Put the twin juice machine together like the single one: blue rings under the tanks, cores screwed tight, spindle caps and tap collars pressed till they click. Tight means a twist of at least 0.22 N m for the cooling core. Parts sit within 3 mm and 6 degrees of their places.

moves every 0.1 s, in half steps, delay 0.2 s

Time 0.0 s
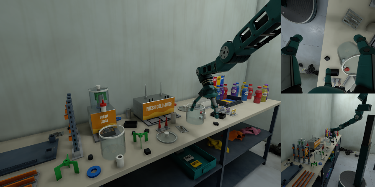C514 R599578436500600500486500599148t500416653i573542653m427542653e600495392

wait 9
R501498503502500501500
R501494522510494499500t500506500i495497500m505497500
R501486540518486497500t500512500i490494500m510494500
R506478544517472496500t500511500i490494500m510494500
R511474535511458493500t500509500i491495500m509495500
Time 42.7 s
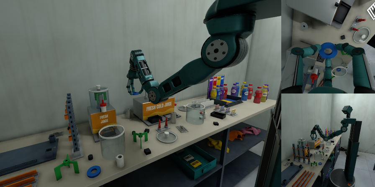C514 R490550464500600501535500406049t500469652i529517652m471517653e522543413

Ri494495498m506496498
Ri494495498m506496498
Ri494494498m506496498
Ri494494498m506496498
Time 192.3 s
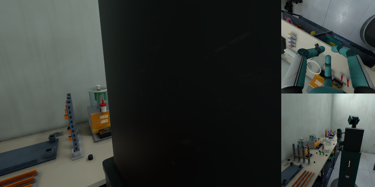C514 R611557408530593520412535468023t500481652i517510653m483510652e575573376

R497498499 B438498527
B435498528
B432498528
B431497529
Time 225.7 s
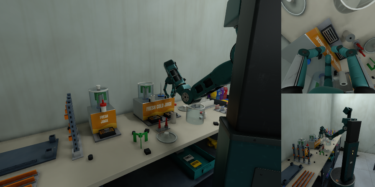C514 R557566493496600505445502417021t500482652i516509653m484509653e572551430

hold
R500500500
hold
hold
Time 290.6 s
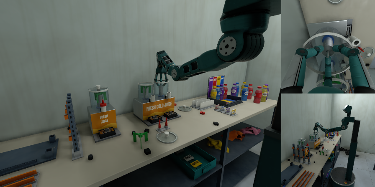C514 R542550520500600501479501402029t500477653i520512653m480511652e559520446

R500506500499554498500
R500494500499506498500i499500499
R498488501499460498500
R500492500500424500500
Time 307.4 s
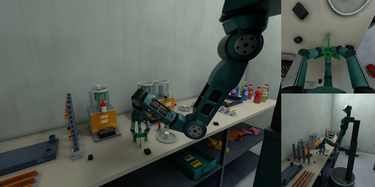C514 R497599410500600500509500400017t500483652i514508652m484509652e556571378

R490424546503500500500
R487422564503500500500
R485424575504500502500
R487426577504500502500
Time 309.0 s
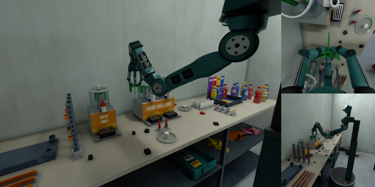C514 R491536465496600508507509401017t500483652i514508652m484509652e527532417

R549444576498506501500
R559456578497506502500
R569474578496504501500
R577488575494502499500
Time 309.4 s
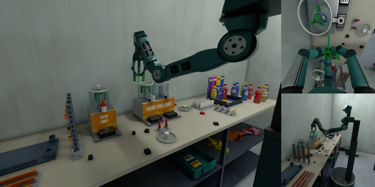C514 R499521481495600508502508400017t500483652i514508652m484509652e530517429

R581500571493500498500
R583506570495500497500
R583512570498500497500i486493492m517489490
R582518568498498497500i486493492
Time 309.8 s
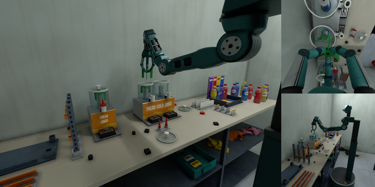C514 R515518497495600503500503400017t500483651i513507652m484509652e542510441

R580522567i486494492
R576530565500498497500i486494492m517489490
R560554550i486494493m518489490
R539572530i486494493m518489490
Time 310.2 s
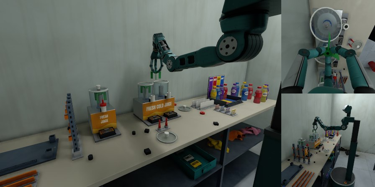C514 R534522513497600500501500400017t500483651i513507652m484509652e554506448

R516572513i486494493m518489490
R502556503i485494493m518489490
R499532498i485494493m518489490
Ri485494492
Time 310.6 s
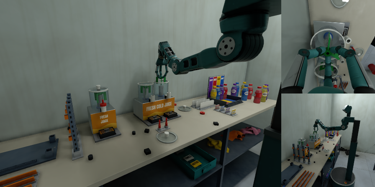C514 R543535520498600500502500400017t500484651i513507652m484509652e561512449

Ri485494492
Rt499511495i485495492m518489489
Rt499511495i485495492m518489489
Rt499511495i485495492m518488489
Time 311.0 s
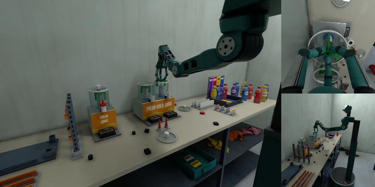C514 R543539520498600501502501400017t500484651i513507652m484509652e561516448

Rt499510495i485495492m518488489
R498498501t499510495i485495492m518488489
Rt499510495i485495492m518488489
Rt499510495i485495492m518488489
Rt499510495i485495492m518488489
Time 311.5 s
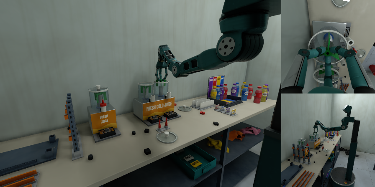C514 R543539520498600501502501400017t500483651i513507652m484509652e561515448

Rt499510495i486496493m518488489
R500504497499500498500t499510495i486496493m518488489
R499510496496500498500t499510495i486496493m518488489
R498516497496500498500t499510495i486496493m518488489
R499518498t499510495i486496493m518488489
R500524500t499510495i486496493m518488489
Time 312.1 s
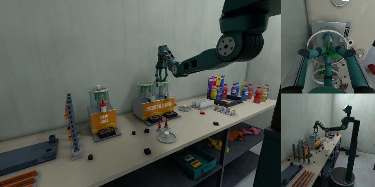C514 R543541520499600499502499400017t500484651i513507652m484509652e561515448

R500532500t499510495i486496493m518488489
R499530498t499510495i486496493m518488489
R499524498t499510495i486496493m518488489
R497514500t499510495i486496493m518488489
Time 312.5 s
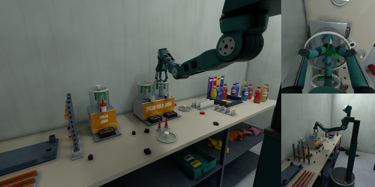C514 R543547520500600498502498400017t500483651i513507652m484509652e561518447

R499506498t499510495i486496493m518488489
Rt499510495i486496493m518488489
Rt499510495i486497493m518488489
Rt499510495i486497493m518488489
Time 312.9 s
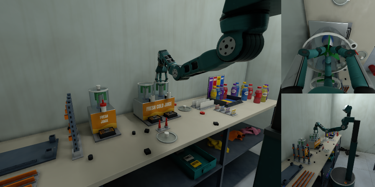C514 R543548520500600499502499400017t500483651i513507652m484509652e561520447

R498500501500500500500t499510496i486497494m518488489
Rt499510496i486497494m518488489
Rt499510496i486497494m518488489
Rt499510495i486497493m518488489
Rt499510495i486497494m518488489
Rt499510495i486497494m518488489
Rt499510496i486497494m518488489
Rt499510496i486497494m518488489
Rt499507497i490498496m513491493
Rt500502499i497499499m504497498
Rt500499500i501500500m499500500
Rt500499500i501501500
Rt500498500i502501500m499501500
Rt500498500i502501500m498501500
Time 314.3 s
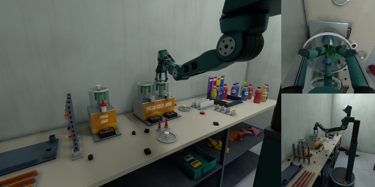C514 R543548520500600499502499400020t500482652i514508652m483510653e561520447

R500500500t500497500i503502500m497502500
Rm498501500
Ri503502500
Rt500499500
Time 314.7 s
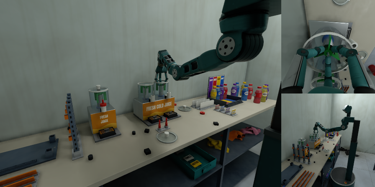C514 R542548520500600499502499400025t500479652i517510652m480511653e561520447

Rt500499500
Rt500499500
hold
Rt500499500
hold
R500494500
R500468500497500500500
R492442496498498501500t500499500i502501500m499501500
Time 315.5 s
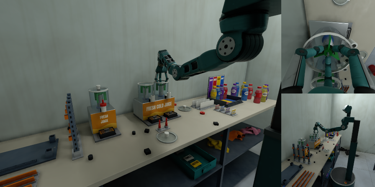C514 R543548520500600499502499400029t500477652i520511652m480512653e561520447

R466434489505494506500
R435444480507490509500
R412460472508488514500
R403474467508488517500
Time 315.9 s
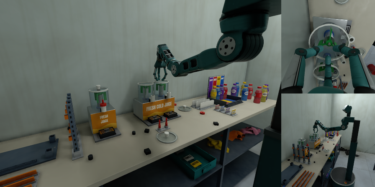C514 R538537519497600501505501400032t500476652i521512652m479512653e560514448

R403482461507488515500
R407484459508488514500
R407486456508488514500
R408492451506488513500
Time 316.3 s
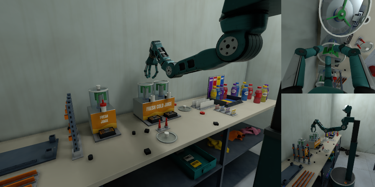C514 R516531511485599506514508401032t500476652i521512652m479512653e551515444

R410500447504488512500
R414508443506486511500
R422522439505486509500
R431538435504484505500
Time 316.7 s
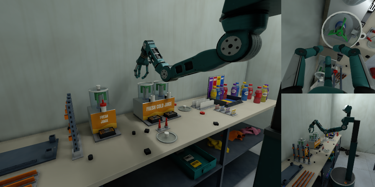C514 R496530500475597509522514403032t500476652i521512652m479512653e542520438

R445552434501484502500
R461564431499484496500
R477572429497482490500
R490576429496482485500
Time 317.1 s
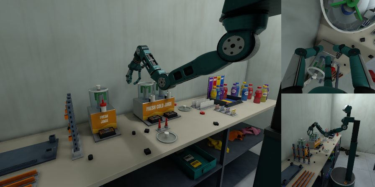C514 R482539486472596508533517407032t500476652i521512652m479512653e536529428

R500576429494484482500
R504576428492484481500
R507576428494484482500
R511576430495484484500
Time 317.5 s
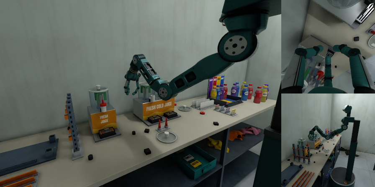C514 R480556469483599502546509412032t500476652i521512652m479512653e536540419

R511578430496484485500
R510578431497486490500
R508580435499486493500
R509584440502486493500
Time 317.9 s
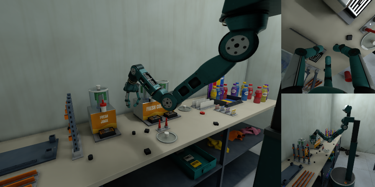C514 R483573454495600497557501418032t500476652i521512652m479512653e538551408

R510586441503488495500
R509586444502490496500
R508576458503492498500
R507560474502494499500
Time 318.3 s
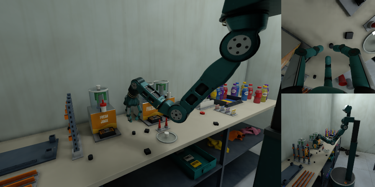C514 R485592440500600499565499424032t500476652i521512652m479512653e545562397

R504532486500496500500
R502510496
hold
hold
